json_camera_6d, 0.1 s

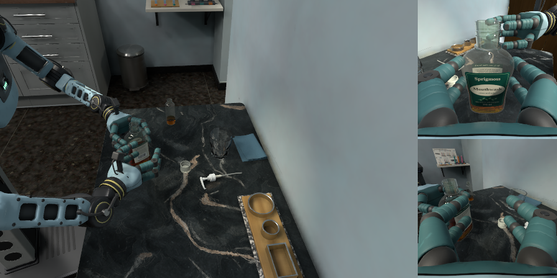R -176 41 784, 36 -55 76, 93 26 -25, 55, tips 19 -36 131, 19 36 131, -19 36 131, -19 -36 131. L -228 6 880, 66 57 -49, -75 42 -52, 66, tips 19 41 131, 19 -41 131, -19 -41 131, -19 41 131. Base. Camera 717, 3 -76 -65
{"right": {"position": [-0.176, 0.041, 0.784], "rotation": [0.057, -0.798, -0.600, 0.933, 0.257, -0.253], "gripper": 0.055, "thumb": [0.019, -0.036, 0.131], "index": [0.019, 0.036, 0.131], "middle": [-0.019, 0.036, 0.131], "ring": [-0.019, -0.036, 0.131]}, "left": {"position": [-0.228, 0.006, 0.880], "rotation": [0.094, -0.705, -0.703, -0.748, 0.416, -0.518], "gripper": 0.066, "thumb": [0.019, 0.041, 0.131], "index": [0.019, -0.041, 0.131], "middle": [-0.019, -0.041, 0.131], "ring": [-0.019, 0.041, 0.131]}, "base": [0.000, 0.000, 0.000]}

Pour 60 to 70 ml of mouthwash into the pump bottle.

{"right": {"position": [-0.179, 0.014, 0.854], "rotation": [0.058, -0.796, -0.602, 0.932, 0.259, -0.253], "gripper": 0.056, "thumb": [0.019, -0.036, 0.131], "index": [0.019, 0.036, 0.131], "middle": [-0.019, 0.036, 0.131], "ring": [-0.019, -0.036, 0.131]}, "left": {"position": [-0.249, -0.046, 0.920], "rotation": [0.099, -0.710, -0.697, -0.705, 0.444, -0.553], "gripper": 0.051, "thumb": [0.019, 0.024, 0.129], "index": [0.019, -0.014, 0.127], "middle": [-0.019, -0.014, 0.127], "ring": [-0.019, 0.015, 0.127]}, "base": [0.000, 0.000, 0.000]}
